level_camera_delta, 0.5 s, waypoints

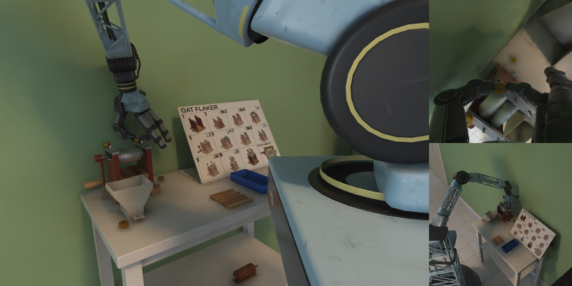R -275 191 954, 4 98 20, 96 1 -26, 17, tips 0 -22 156, 30 98 175, 0 19 159, -30 106 172. Base. Camera 1155, -1 22 98, 100 4 0

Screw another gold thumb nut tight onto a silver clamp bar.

R498500500500463500505t500496500i500502499m500503500r500501500 B500500500
